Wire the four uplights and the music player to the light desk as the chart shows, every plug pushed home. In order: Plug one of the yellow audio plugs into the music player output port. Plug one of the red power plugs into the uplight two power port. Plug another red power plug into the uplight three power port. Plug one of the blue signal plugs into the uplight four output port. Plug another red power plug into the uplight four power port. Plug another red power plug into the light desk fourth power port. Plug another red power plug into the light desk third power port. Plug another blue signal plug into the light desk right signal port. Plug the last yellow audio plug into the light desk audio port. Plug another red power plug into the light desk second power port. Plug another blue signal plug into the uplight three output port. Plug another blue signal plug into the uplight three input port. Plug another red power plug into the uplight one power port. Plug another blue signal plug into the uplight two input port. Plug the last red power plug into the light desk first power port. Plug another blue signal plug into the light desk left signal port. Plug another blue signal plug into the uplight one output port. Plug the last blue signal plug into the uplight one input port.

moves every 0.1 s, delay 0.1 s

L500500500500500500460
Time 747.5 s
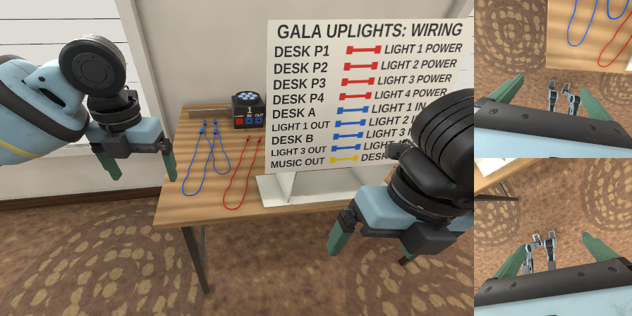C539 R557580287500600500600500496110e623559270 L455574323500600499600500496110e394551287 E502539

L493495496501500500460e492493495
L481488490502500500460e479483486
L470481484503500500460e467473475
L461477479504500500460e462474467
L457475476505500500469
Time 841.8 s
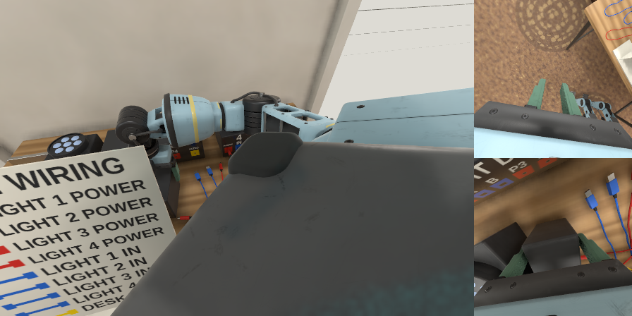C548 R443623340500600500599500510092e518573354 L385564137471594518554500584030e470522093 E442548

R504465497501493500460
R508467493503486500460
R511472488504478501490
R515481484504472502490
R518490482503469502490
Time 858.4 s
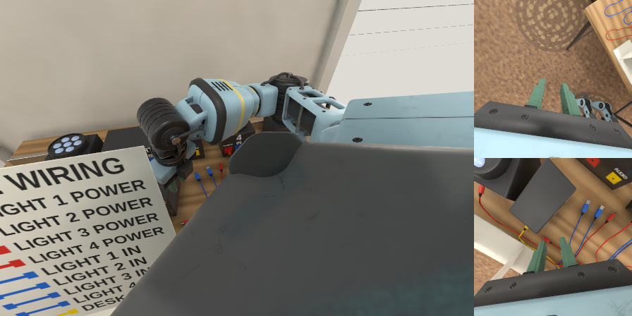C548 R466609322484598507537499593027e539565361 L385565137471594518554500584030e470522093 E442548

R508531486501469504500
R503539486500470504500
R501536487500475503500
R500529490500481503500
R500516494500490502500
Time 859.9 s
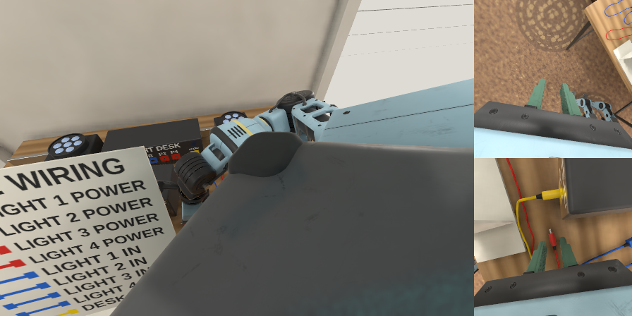C548 R467641312475597495480500598027e543577357 L385565137471594518554500584030e470522093 E442548

R500509500
hold
R500502500
R500502500499501500474
hold
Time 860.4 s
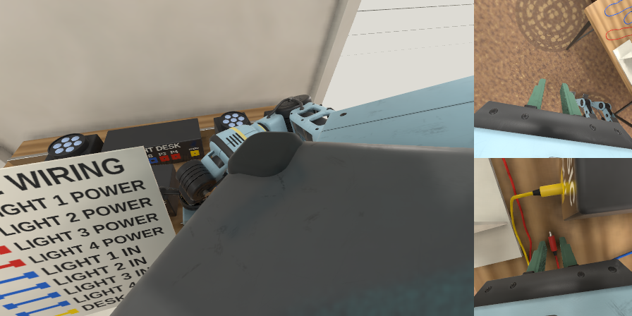C548 R467644312475597495480500598026e543578357 L385565137471594518554500584030e470522093 E442548

hold
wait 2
R499502502501500500500
hold
hold
R501488503500502500500
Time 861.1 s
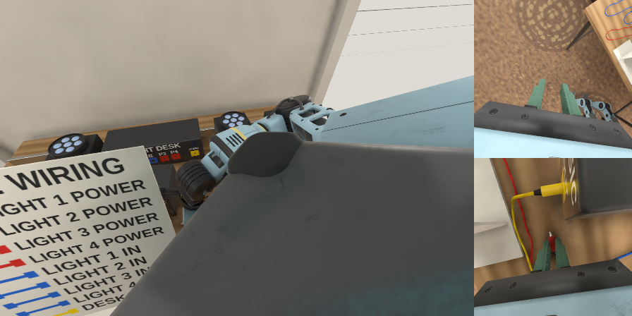C548 R467644312475597495480500598010e542578357 L385565137471594518554500584030e470522093 E442548

R502474505500506500500
R504469512500517500500
R506472520500528500500
R506476526500533500500
R504480530500534500500
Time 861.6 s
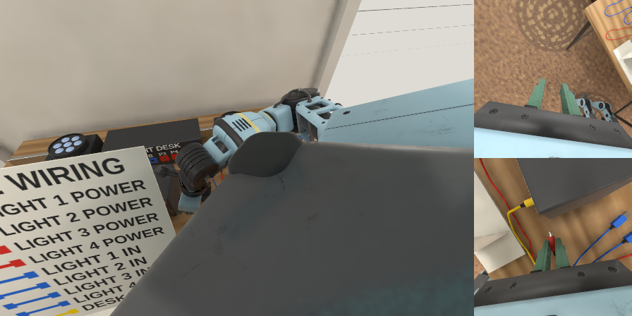C548 R469630320474597504517500599010e547572359 L385565137471594518554500584030e470522093 E442548

R501484534500534500500
R498487538500534500500
R496489541500534500500
R495490542501534500500
R489490543500533500500
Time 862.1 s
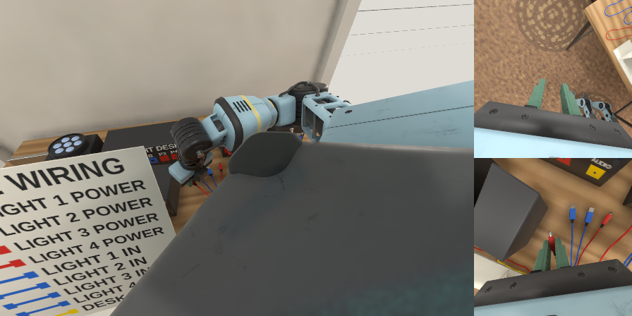C548 R468623341482597519573500569010e548569360 L385565137471594518554500584030e470522093 E442548

R482490541500530500500
R475491538500527500500e472498500
R471493532500522500500
R472494526501516500500
R477495520501512500500
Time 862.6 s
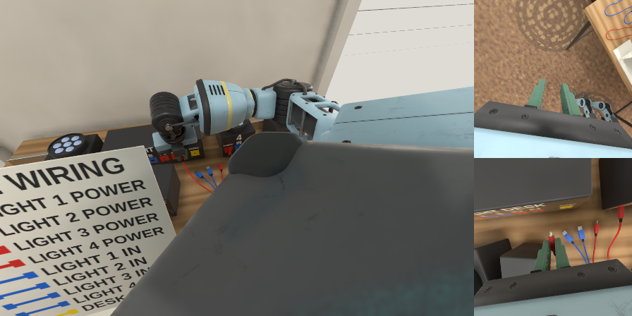C548 R457618359492597524595500532010e538569359 L385564137471594518554500584030e470522093 E442548

R487497511
R496499504500502500500
hold
hold
hold
hold
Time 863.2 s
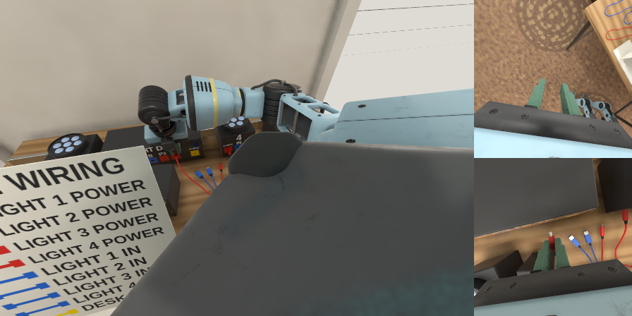C548 R452617363494597525597500524010e531569358 L385564137471594518554500584030e470522093 E442548

hold
R500514502
R500527505
R493532505
R487528504
R488525503
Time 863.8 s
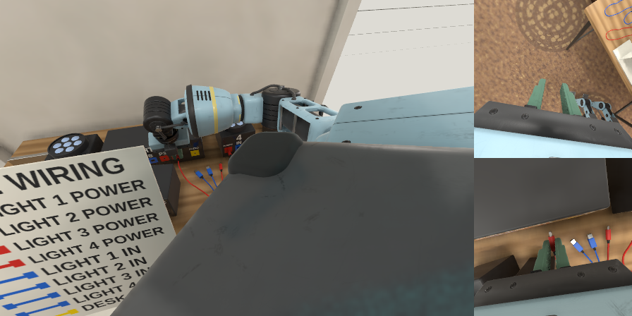C548 R450628365494597525597500524010e528573356 L385564137471594518554500584030e470522093 E442548

R493521503
R496512504
R498504505
R499500505
R498499505
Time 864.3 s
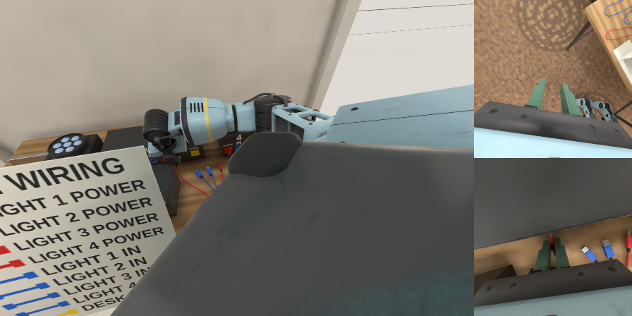C548 R447635367494597525597500524010e526576355 L385564137471594518554500584030e470522093 E442548

R499500504
hold
hold
R499500504
R498500507
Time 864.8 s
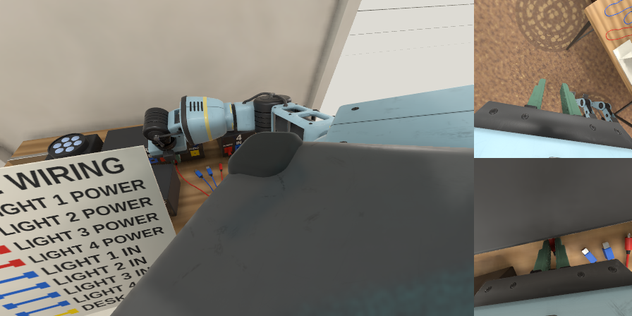C548 R447635368494597525597500524010e526575355 L385564137471594518554500584030e470522093 E442548

R498500509
R497500509
hold
R498500506
hold
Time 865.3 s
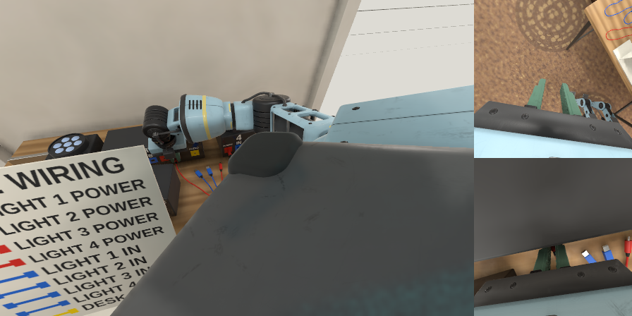C548 R447635370494597525597499524010e525575355 L385564137471594518554500584030e470522093 E442548

hold
R499500502
R500500499
R500500498
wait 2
R500500499500500500514
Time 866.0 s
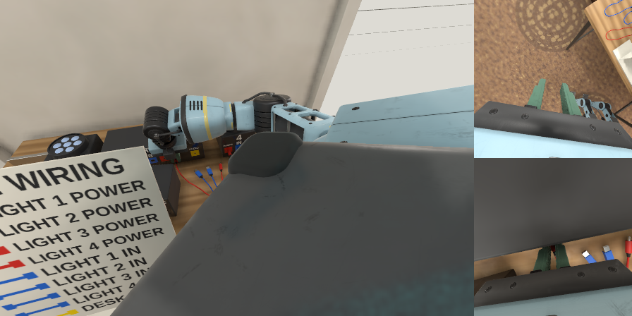C548 R447635370494596526597500524010e526575355 L385564137471594518554500584030e470522093 E442548

R500500500500500500512
hold
R500498500
R504489497
R512480495500501500505
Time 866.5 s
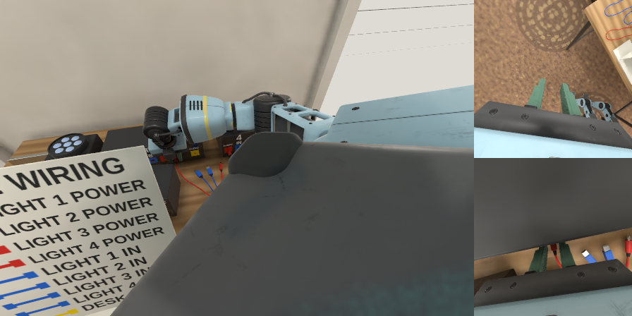C548 R447634370494596526597500524022e526575355 L385564137471594518554500584030e470522093 E442548

R528482494499503500500
R543492494498504499500
R551498495498505499500
R553500495498505500500
R552500495498505500500
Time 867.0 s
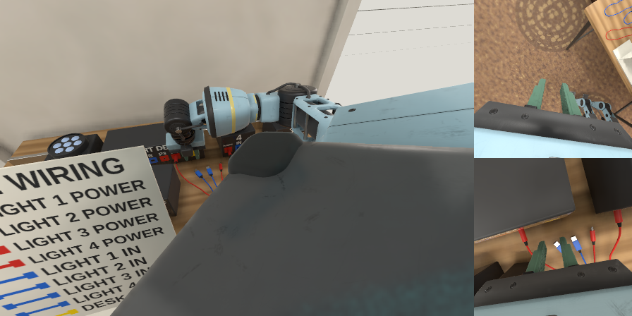C548 R469628366496597524599500517027e547570359 L385564137471594518554500584030e470522093 E442548

R550500495498505499500
R541500496498504499500
R530500497498502500500
R516500498
hold
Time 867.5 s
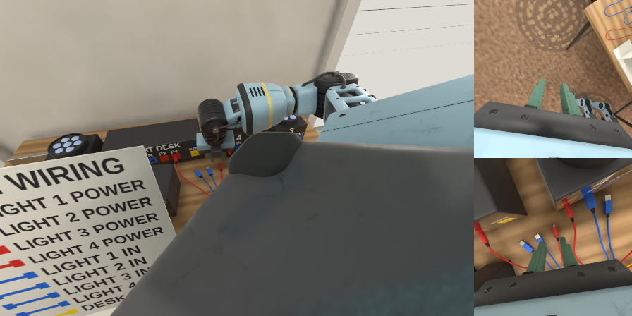C548 R488628363497598521599500511027e563564359 L385564137471594518554500584030e470522093 E442548

R500500500500501499500
hold
hold
hold
hold
R500512504500498500500
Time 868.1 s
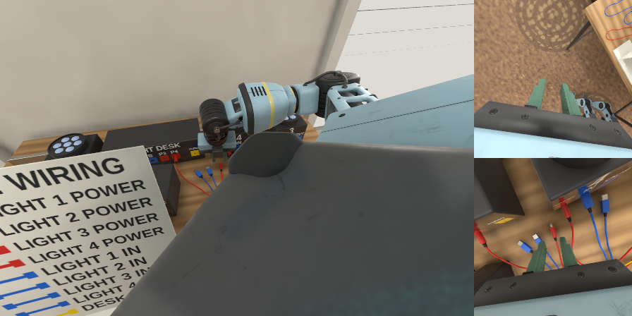C548 R488628363498598521599500511027e564563359 L385564137471594518554500584030e470522093 E442548

R500523507500497500500
R501530507499497500500
R500530505
R500526503500499500500
R500519502
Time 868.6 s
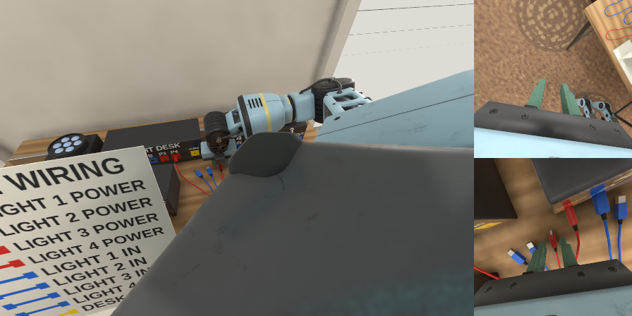C548 R488642366497598520599500515027e563568358 L385564137471594518554500584030e470522093 E442548

R501510500
hold
R501504500500500500473
hold
hold
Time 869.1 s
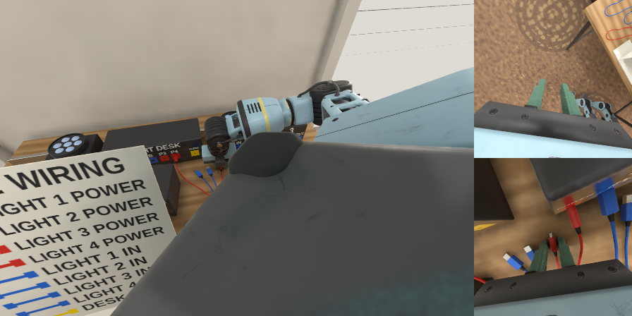C548 R488643367497598521599500515011e563568358 L385565137471594518554500584030e470522093 E442548

hold
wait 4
R499492499
R497479498
R488466497500499500500
R480462494500498500500
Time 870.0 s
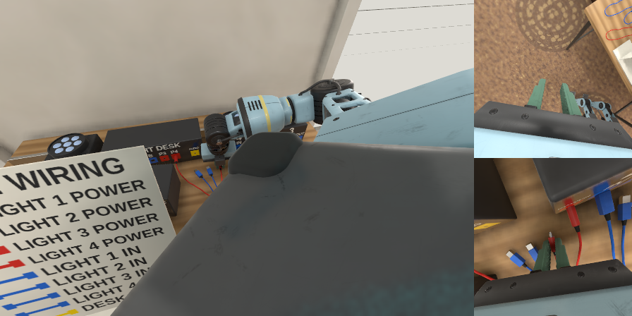C548 R487637366497598521599500515011e562566358 L385564137471594518554500584030e470522093 E442548

R472464493500498500500
R465469494500498500500
R461477496500497499500e462503503
R459484498500497499500
R459490498500497500500
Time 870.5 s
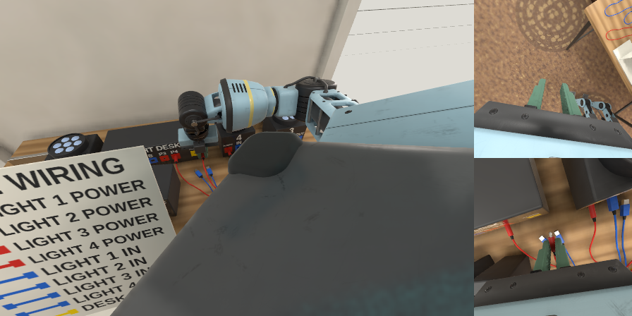C548 R472622363496598521598500519011e550567360 L385564137471594518553500584030e470522093 E442548

R460492498500497501500
R465493499500497501500
R473495500500498500500
R485497500500499500500
R495499500
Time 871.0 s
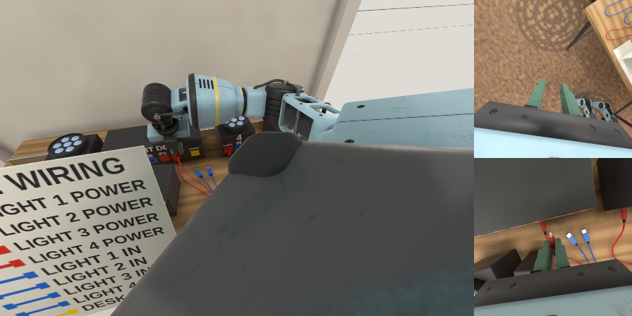C548 R452618363495598520597500524011e530569358 L385564137471594518553500584030e470522093 E442548

hold
hold
hold
hold
hold
R499514502
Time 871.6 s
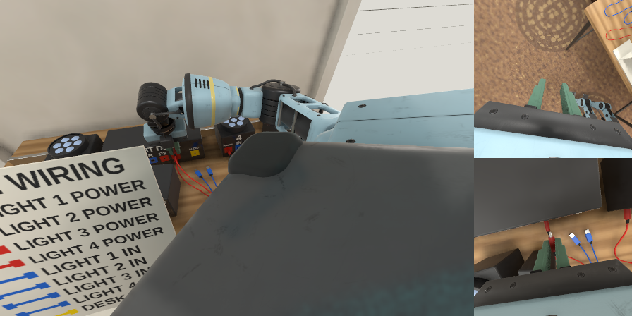C548 R451618363495598520597500524011e530569358 L385564137471594518554500584030e470522093 E442548

R496527503
R487528501
R478522498
R473515497
R473511496
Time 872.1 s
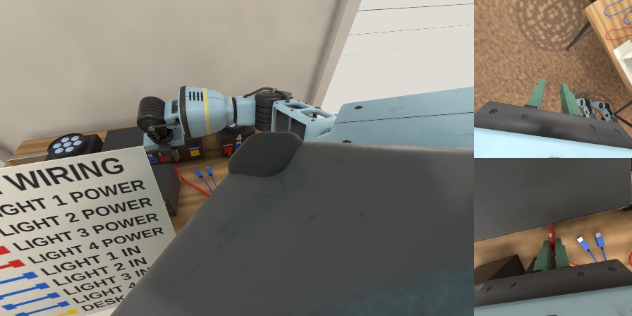C548 R445629364495598520597500524011e522574355 L385564137471594518554500584030e470522093 E442548

R480513498
R489517501
R495512503
R497504504
R498500505
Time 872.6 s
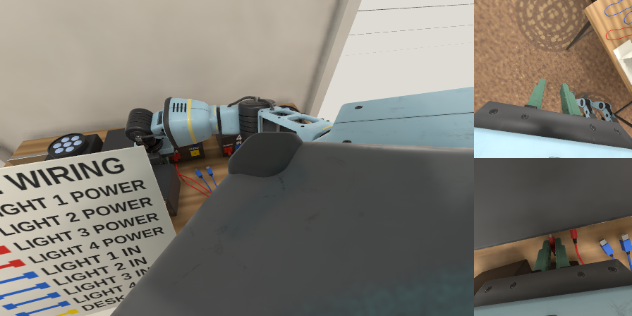C548 R437635364495598520597500524011e516576351 L385564137471594518554500584030e470522093 E442548

R498500506
hold
hold
R500500501
hold
R500500502
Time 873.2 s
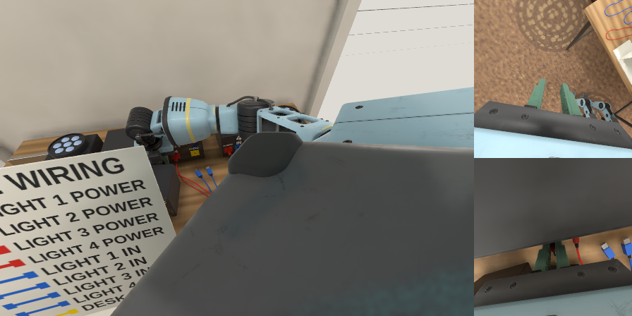C548 R437635366495598520597500524011e515576351 L385564137471594518554500584030e470522093 E442548

R499500503
R498501506
R497502507
R497502508
hold
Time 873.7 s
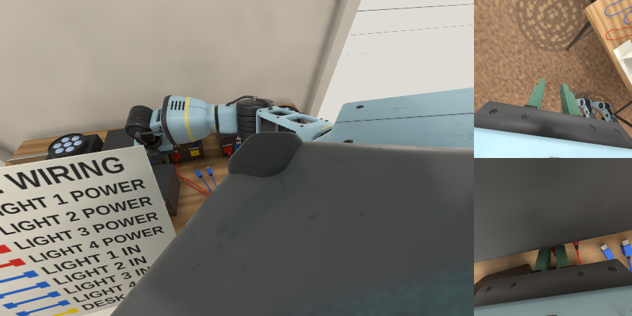C548 R436635368495598520597500524011e514576352 L385564137471594518554500584030e470522094 E442548

hold
R498502505
hold
R498502503
R499501500
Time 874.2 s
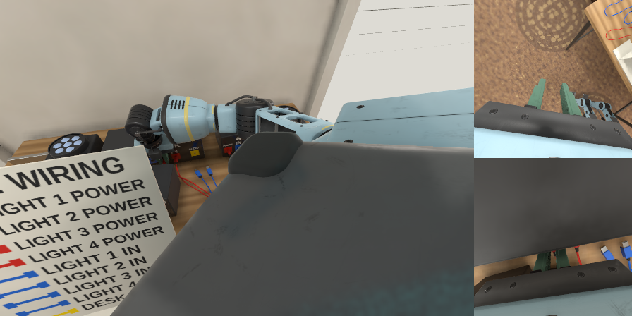C548 R436635368495598520597500524011e514575352 L385564137471594518554500584030e470522094 E442548

R501500498
hold
hold
hold
R500500499500500500514
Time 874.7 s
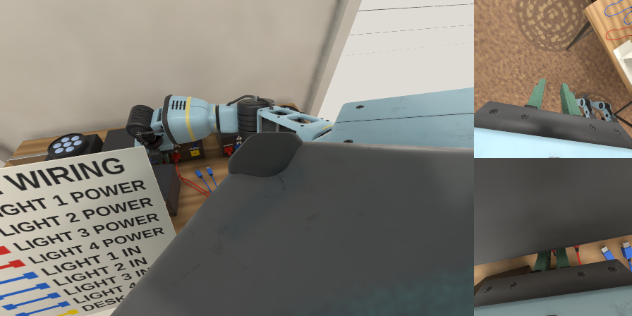C548 R437635368494598521597500524011e515575352 L385564137471594518554500584030e470522093 E442548

R500500500500500500512
hold
R500499500
R503490497500499500500
R509480493499497500508
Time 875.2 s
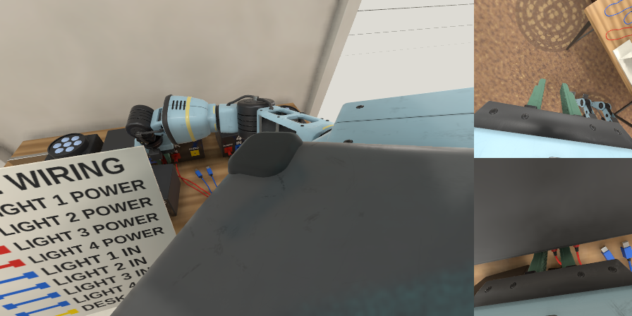C548 R437634368494598521597500524023e515575352 L385564137471594518554500584030e470522093 E442548

R523482490497492499500
R536491488496487498500
R542498487495484498500
R543500487495484497500
R543500487495484497500
